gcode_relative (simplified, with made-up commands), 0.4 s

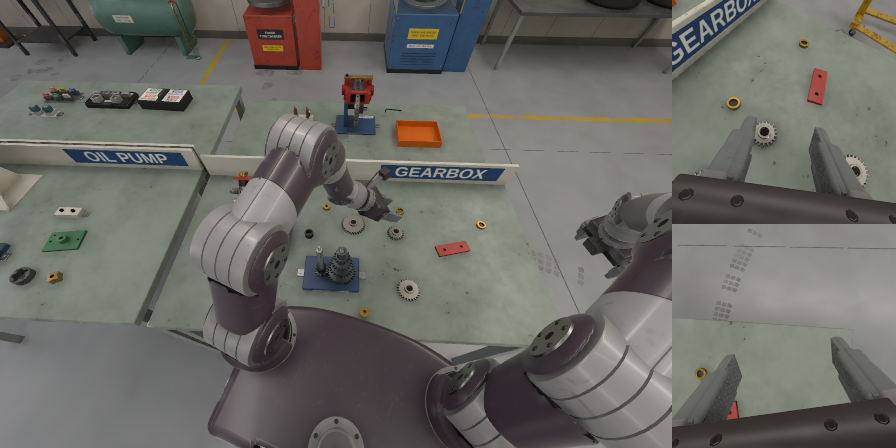R 483 -488 1111, 23 -39 -89, -87 -50 -1, 94. L 517 10 1035, 44 -60 -67, -80 -60 2, 56. Base. Camera 10 20 1681, 52 17 -83, 31 -95 0

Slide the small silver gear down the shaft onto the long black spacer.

T2 G91 G1 X33.5 Y-16.0 Z-91.8
